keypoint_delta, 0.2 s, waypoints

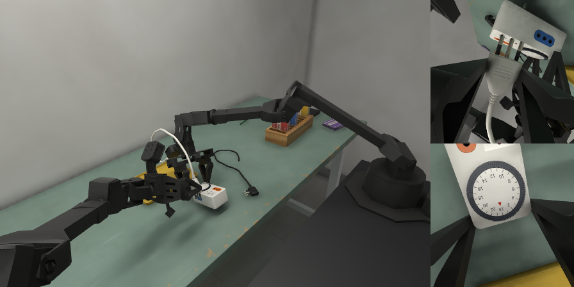R -77 498 643, 18 87 -45, -74 -18 -65, 56. L -78 432 559, 69 41 60, -73 38 57, 31. Camera 532, -3 48 88, 100 5 0

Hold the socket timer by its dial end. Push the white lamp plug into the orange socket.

R500500500493498493508502506 L501511507516479498505486497
